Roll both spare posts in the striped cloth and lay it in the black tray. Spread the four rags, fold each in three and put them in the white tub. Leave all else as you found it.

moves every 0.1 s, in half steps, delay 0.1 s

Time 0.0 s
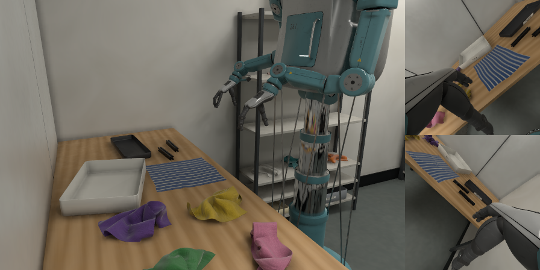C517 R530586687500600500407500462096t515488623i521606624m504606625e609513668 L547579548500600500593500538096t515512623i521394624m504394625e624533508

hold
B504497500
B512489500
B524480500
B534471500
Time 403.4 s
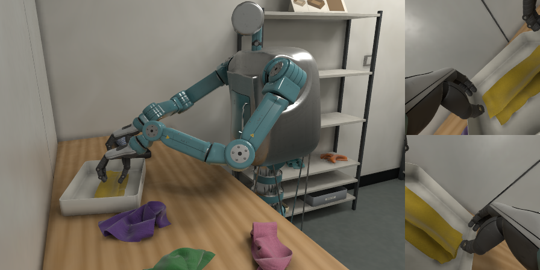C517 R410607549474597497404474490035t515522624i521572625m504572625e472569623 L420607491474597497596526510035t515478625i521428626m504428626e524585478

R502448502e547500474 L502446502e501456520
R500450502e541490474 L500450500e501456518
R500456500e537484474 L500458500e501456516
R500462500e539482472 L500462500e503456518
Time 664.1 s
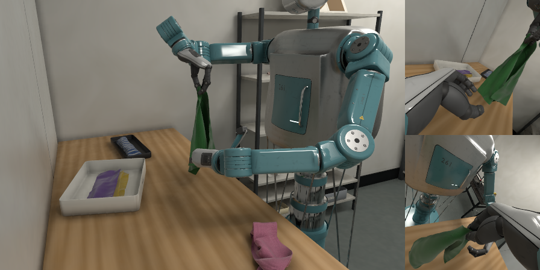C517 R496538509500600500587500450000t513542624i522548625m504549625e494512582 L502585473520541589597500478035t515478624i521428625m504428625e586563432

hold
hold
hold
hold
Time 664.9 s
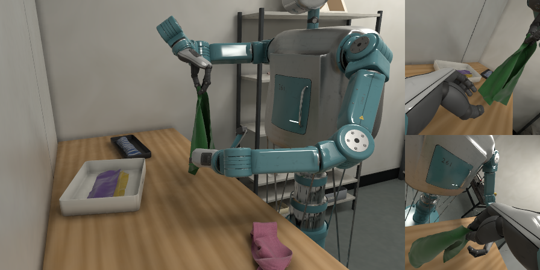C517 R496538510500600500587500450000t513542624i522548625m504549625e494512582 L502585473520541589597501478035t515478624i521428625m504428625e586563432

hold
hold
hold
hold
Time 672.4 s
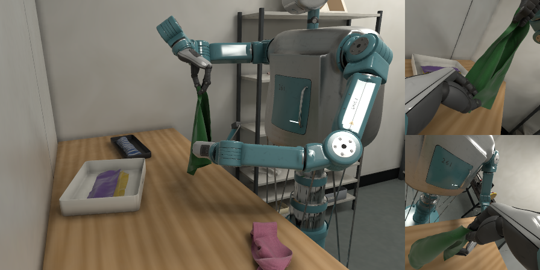C517 R496538510500600500587500450000t513542624i522547625m504549625e494511582 L502587500525538589596500473003t515463624i521444625m504446625e585569441

Lt500496500i500505500
Lt500495500i500506499m500505500
Lt499494500i500507499m500505500
Lt500492499
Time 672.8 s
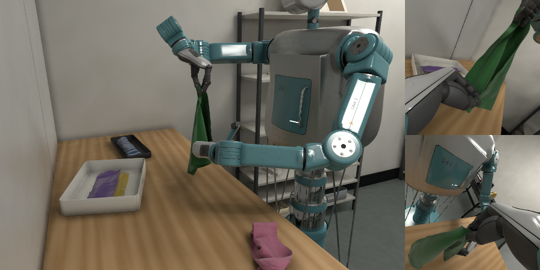C517 R496538510500600500587500450000t513542624i522547625m504549625e494511582 L502587500525538589596500473000t516461625i521447626m504449626e584569441

Lt500487496i499509497m500504498
Lt502476491i498515494m501508495
Lt503468485i497520490m501511493
Lt502469486
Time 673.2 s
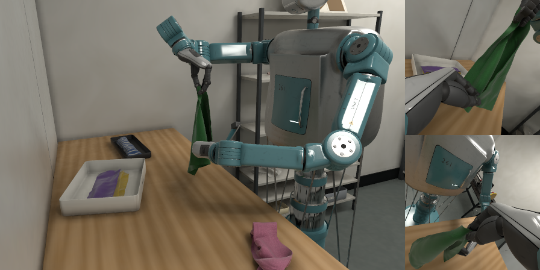C517 R496538510500600500587500450000t513542624i522547625m504549625e494511582 L502587500525538589596500473000t516460626i524450626m504452626e584569441

Lt502469486i495519491
Li496521490
hold
hold
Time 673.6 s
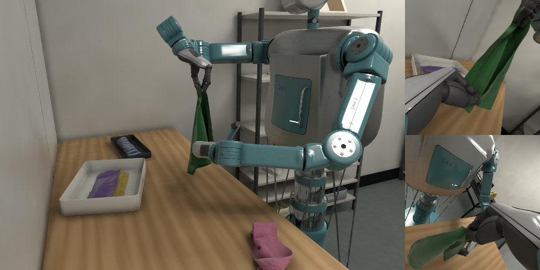C517 R496538510500600500587500450000t513542624i522547625m504549625e494511582 L502587500525538589596500473000t516459625i522449626m504453625e584569441

hold
hold
hold
hold
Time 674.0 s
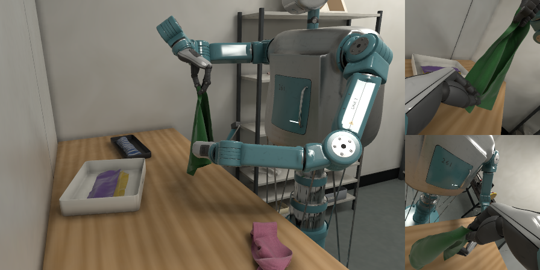C517 R496538510500600500587500450000t513542624i522547625m504549625e494511582 L502587500525538589596500473000t516459625i522449626m504453625e584569441

hold
hold
hold
hold
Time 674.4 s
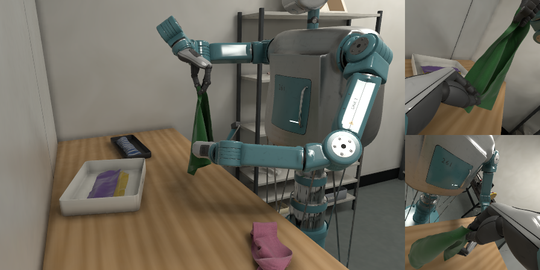C517 R496538510500600500587500450000t513542624i522547625m504549625e494511582 L502587500525538589596500473000t516459625i522449626m504453625e584569441

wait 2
R496500500500508500500 L502498496498498500500
R494500502500516498500 L503498490496498500500
R494500504500520498500 L503498484494496500500
R494502504500520498500 L501496484494494502500
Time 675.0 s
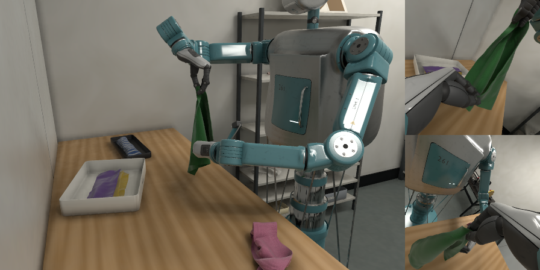C517 R495538510501600500583499444000t513542624i522548625m504549625e494511583 L503587498524540589597500474000t516459625i522449626m504453625e585569440

R492502502500522498500 L501496482494494502500
R490502503498524498500 L503496482492494502500
R490500503498526496500 L501494482492494502500
R490502505500526496500 L501494482492494502500
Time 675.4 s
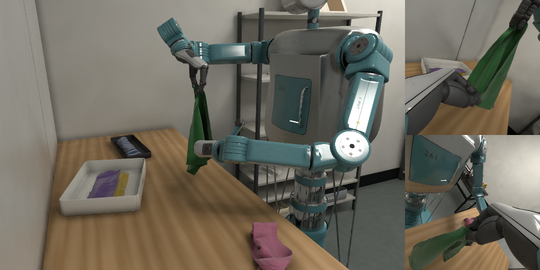C517 R493538510502600499573498431000t513542624i522548625m504549625e494512588 L503586495519545587598500479000t516459625i522449626m504453625e588568437

R488502503500528498500e502498530 L499492480492494502500
R488504503500528498500e502498530 L499492478490494503500
R488504503498530496500e502502530 L499490478490494503500
R486504503498530496500e501502528 L499490478490494503500
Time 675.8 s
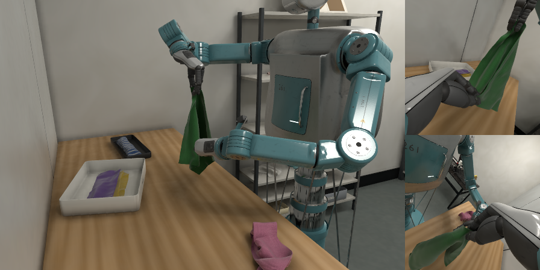C517 R491539511504600498558496418000t513542624i522548625m504549625e494512593 L502585490514550585599501483000t516459625i522449626m504453625e590567433

R484504503500530496500 L497490478490492503500
R484504503500532496500 L497490476490492503500
R486506503500532498500 L497488476490492503500
R484506503498532498500 L495486478490492503500
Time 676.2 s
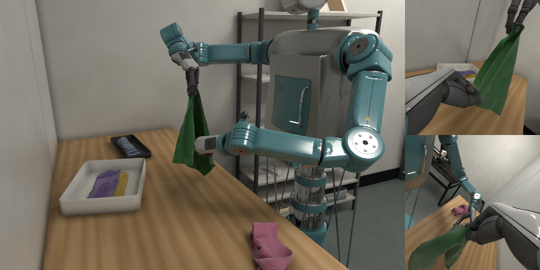C517 R488540511506600496538494407000t513542624i522548625m504549625e494513599 L502583485509557582599502488000t516459625i522449626m504453625e592565430

R484506503498534496500 L495486478490492503500e505482482
R484506503498534496500 L493486478490492503500e503482482
R484508501498534496500 L493486478488492503500
R482508501498534496500 L493488478486492503500
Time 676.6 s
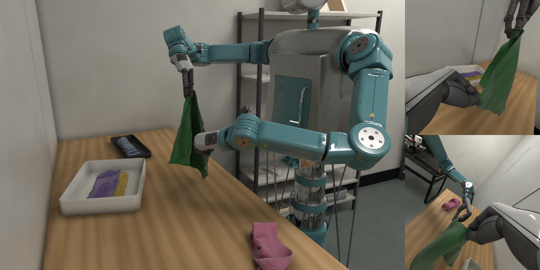C517 R485541512507600494514493401000t513542624i522548625m504549625e495513604 L500580481503563578600503494000t516459625i522449626m504453625e593561426

R480508503496534496500 L491484478484490503500
R480510503494534496500 L491484480482488503500
R482512501494534496500 L491482480480488505500
R480512501494534496500 L489480479480490505500
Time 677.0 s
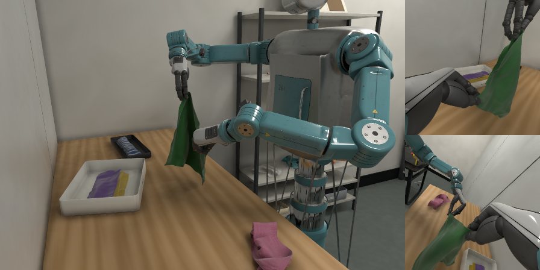C517 R481543512508599489493490401000t513542624i522548625m504549625e496514608 L498578477497570571600504500000t516459625i522449626m504453625e593558423

R478512501492534498500 L487478479480490503500
R478514501492534498500 L485478481480488503500
R478516501494532496500e505500514 L485478481480488503500
R478518501494532496500 L485478481482490503500
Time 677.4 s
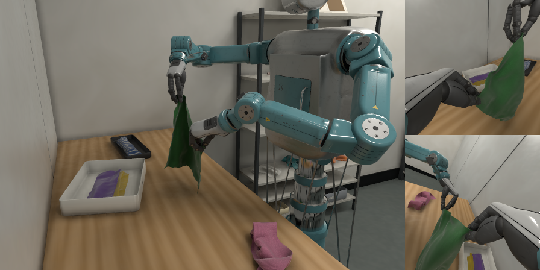C517 R477546512506598482466485407000t513542624i522548625m504549625e498515612 L495573471488580558599508508000t516459625i522449626m504453624e591555421

R478516499494532498500 L485476481482490503500
R480518499494532496500 L483476483482490503500
R478518499494530496500 L483476483482490503500
R478518499494530498500 L483476485484490503500
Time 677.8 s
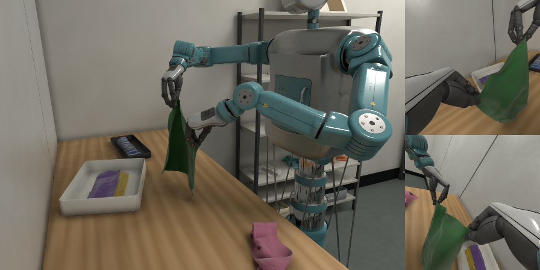C517 R472550512504597476446482418000t513542624i522548625m504548625e498516614 L491569467483587546598512514000t516459625i523449626m504454624e588552420

R478518497494528498500 L483478485484490503500
R480518497494528496500 L483478485484490503500
R480518497494526496500 L483478485484492503500
R482516499494526498500 L483478485484492503500
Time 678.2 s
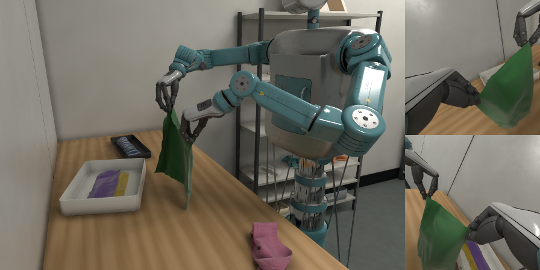C517 R467553511501596472430480432000t514542624i522548625m504548625e498519613 L488564463478591535597516519000t516459625i523449626m504454624e584550421

R482516499496524498500 L483480487486492501500
R482516499496522498500 L483480487488492501500
R482516497496522498500 L485480489488492503500
R484512497496520498500 L487484491488494503500
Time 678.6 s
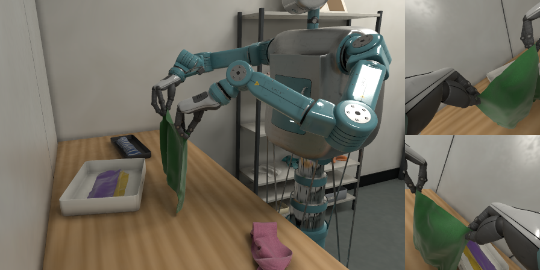C517 R463557511497595468419479445000t514542624i522548625m504548625e498522612 L484560460475594525595519523000t516459625i523449626m504454624e580547421

R492508498 L492490494
hold
hold
hold
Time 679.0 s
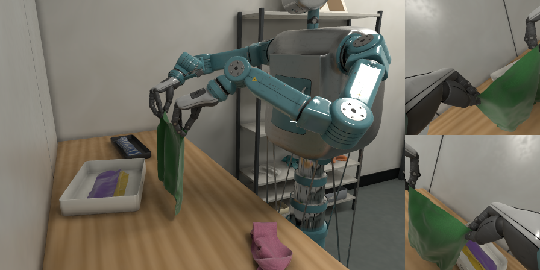C517 R462558510496594467415479451000t514542624i522548625m504548625e498524611 L482558459474594520595521524000t516459625i523449626m504454624e578546422

hold
hold
hold
hold
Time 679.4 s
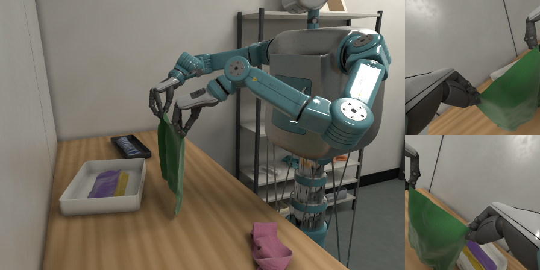C517 R462558510496594467416479451000t514542624i522548625m504548625e498524611 L482558459474594520595521524000t516459625i523449626m504454624e578546422

hold
hold
hold
hold
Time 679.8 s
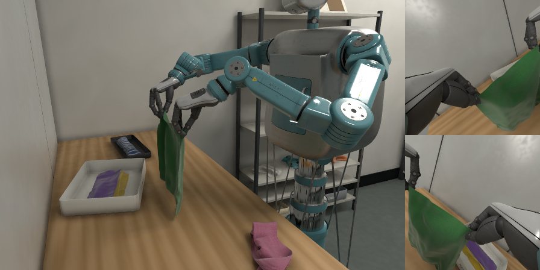C517 R462558510496594467416479451000t514542624i522548625m504548625e498524611 L482558459474594520595521524000t516459625i523449626m504454624e578546422

hold
hold
hold
hold
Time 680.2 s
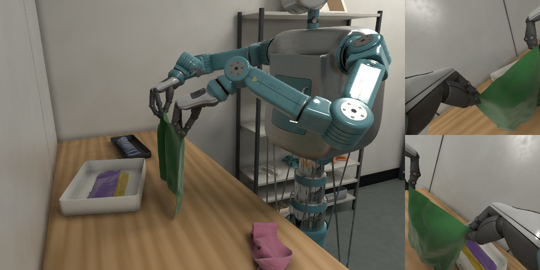C517 R462558510496594467416479451000t514542624i522548625m504548625e498524611 L482558459474594520595521524000t516459625i523449626m504454624e578546422

hold
hold
hold
hold
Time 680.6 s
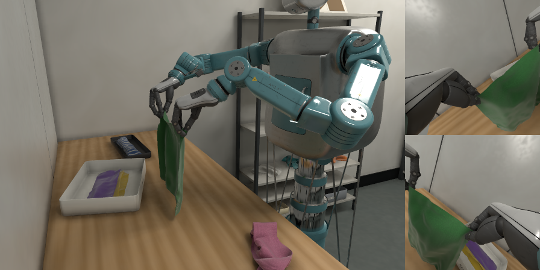C517 R462558510496594467416479451000t514542624i522548625m504548625e498524611 L482558459474594520595521524000t516459625i523449626m504454624e578546422

hold
hold
hold
hold
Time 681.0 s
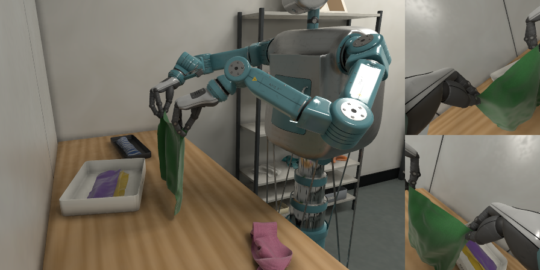C517 R462558510496594467416479451000t514542624i522548625m504548625e498524611 L482558459474594520595521524000t516459625i523449626m504454624e578546422

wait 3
R502510502e500496502 L502510500500502500500
R504520502500496500500 L506520502500504500500
R506526504502494502500 L508526504498504500500
R510526505502494502500 L510524503498506500500
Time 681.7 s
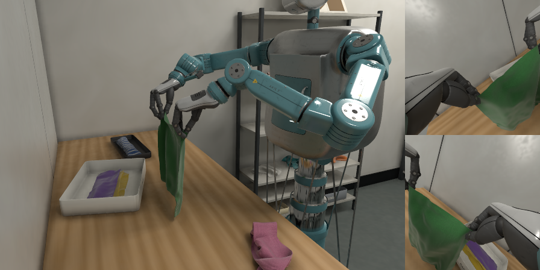C517 R462560511496594467416479450000t514542624i522548625m504548625e498524611 L483560459474594521595521522000t516459625i523449626m504454624e579547422

R512526505502494500500 L512526505498506500500
R514526507502494500500 L516526505498506498500
R518524507 L518524507
R522524509 L522524509
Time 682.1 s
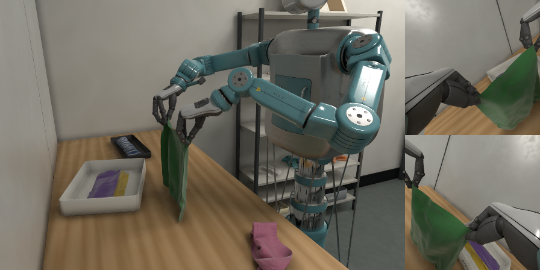C517 R464565512497595469419479446000t514542624i522548625m504548625e499526613 L486565460475595520596521518000t516459625i523449626m504454624e582549421

R529522513502500502500 L529522513498500500500
R535520514 L535520514
R539520516502500502500 L539520516496500500500
R541522518 L541522516
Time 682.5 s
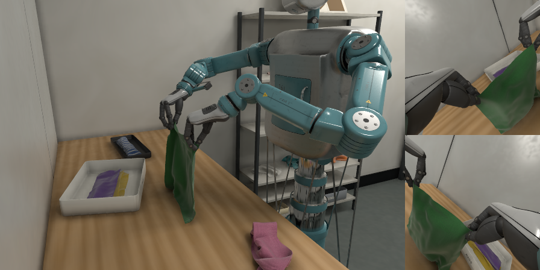C517 R470570514496595470419479445000t514542624i522548625m504548625e501529616 L491570462476595519596521518000t516459625i523449626m504454624e587551421

R541524518504502502500 L539524516498500498500e526508493
R539528516 L539528516498500498500
R537532514 L537534516496500498500
R537536514504500502500e509514510 L537536516496498498500
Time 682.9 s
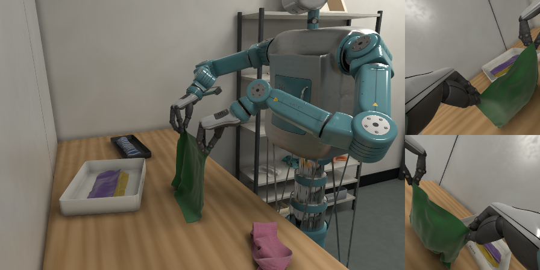C517 R478575518494596472419479445000t514542624i522548625m504548625e503532619 L500575465476596517596521517000t516459625i523449626m504454624e592554420

R537540516e508514508 L537538514496498498500
R537544514504500502500 L537542514
R535546514 L535546516496500498500
R535546514504502502500 L535546516
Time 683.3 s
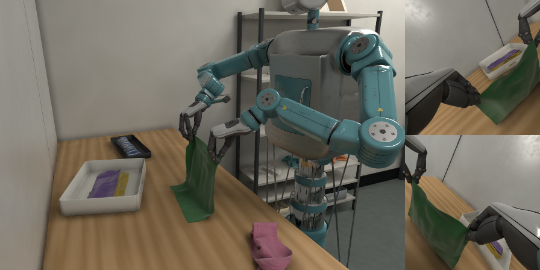C517 R486583521493596474419479445000t514542624i522548625m504548625e505536621 L507583468477596514596521517000t516459625i523448626m504454624e598558420

R535548516504502502500 L535548514496500500500
R537548514504500502500 L535548514496500500500
R535546514504500502500 L533546514496498498500
R533546514 L533546514496498498500
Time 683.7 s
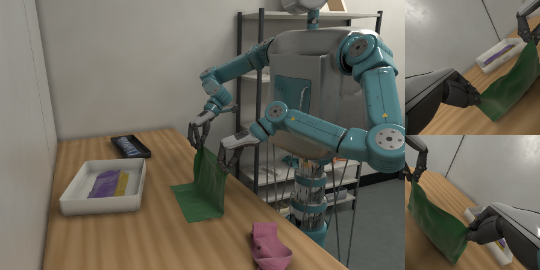C517 R493593524492597476419479445000t514542624i522548625m504548625e509542622 L515593471477597511596521517000t516459625i523448626m504454624e605562422

R531546512502502502500 L533548514496500498500
R531548512504502504500e516524499 L533548512496500500500e527510511
R533548512e516524497 L531548512496498500500
R531548512504500502500e516524499 L531548512496498498500
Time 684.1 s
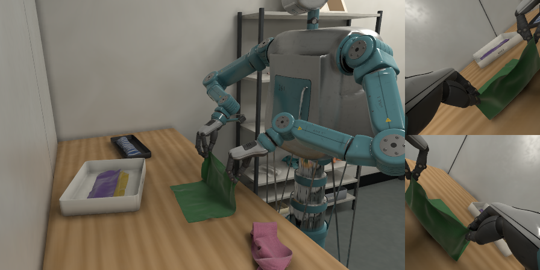C517 R499601526490597478419479445000t514542624i522548625m504548625e512548622 L521601474478597509596521517000t516458625i523448626m504454624e611565425

R529548513504500502500e518526499 L529546513496500498500
R527544511e518524499 L527544511496500500500
R527540511502502502500e516522497 L525542511496500500500
R524538509502502502500 L523538511
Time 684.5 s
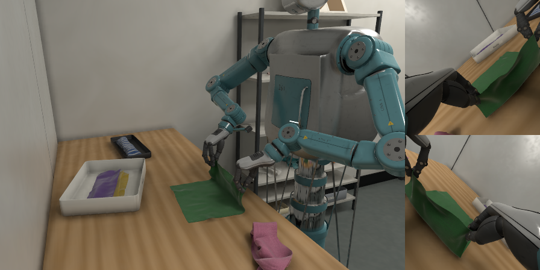C517 R506612529488597481419479445000t514542624i522548625m504548625e516553622 L528612476478597506596521517000t516458625i523448626m504454624e616568428

R520534509504500502500 L520532509498498498500
R517530509504500502500 L518528507496498498500
R516524507502502502500 L516526507
R514522505502502502500 L514522507496500500500
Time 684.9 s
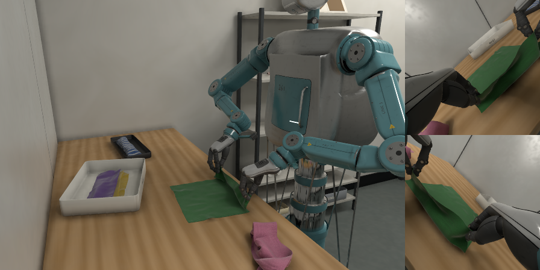C517 R511620531487598483419480445000t514542624i522548625m504548625e519556622 L532619478478598503596521518000t516458625i523448626m504454624e620570431

R512520505502500502500 L512518505
R510516505502500502500 L512518503498500498500
R510514503502500502500 L510516503498500498500
R508512502 L508512504
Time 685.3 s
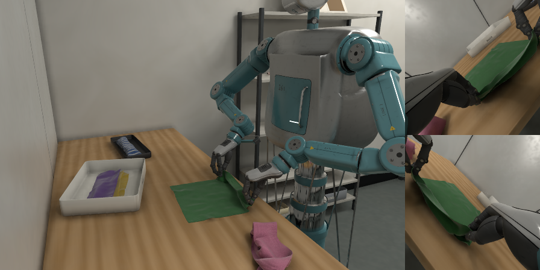C517 R513624532486598484419479445000t514542624i522548625m504548625e521559622 L535624479479598501596521517000t516458625i523448626m504454624e622571432

R504508502502500502500 L504506502498498500500
hold
hold
hold
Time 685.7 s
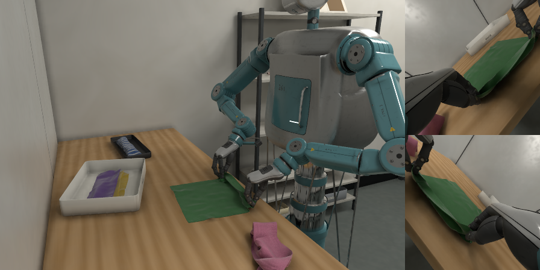C517 R514625533484598485419479445000t514542624i522548625m504548625e522560621 L536625480479598500596521518000t516458625i523448626m504454624e623572434

hold
R490486495500502498500 L490486497
R478472491 L478472491
R469462488500504500500e478480493 L469462488500498500500
R467458486 L467458486502496500500
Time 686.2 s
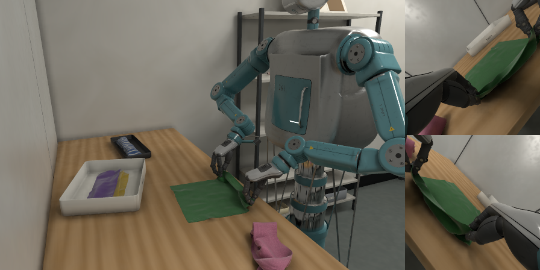C517 R512623532485598485419479445000t514542624i522548625m504548625e521559621 L534623479479598500596521518000t516458625i523448626m504454624e621572433

R465454484500504500500 L465456486502496500500
R461452486500504500500 L463454484500496500500e463492488
R461450484498504500500 L459450484500496500500e461490486
R459448482498504500500 L459446484500496500500e461490488
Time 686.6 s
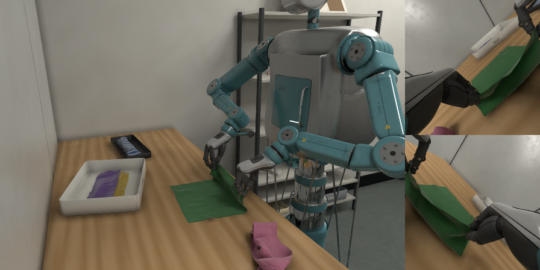C517 R506615529485598486417479448000t514542624i522548625m504548625e516555619 L528615476479598500596521520000t516458625i523448626m504454624e615570431

R457446482500504500500 L457444482502496502500
R455442482500504500500 L455444480502496500500
R455440480 L455442480
R455438480e471466487 L455438480
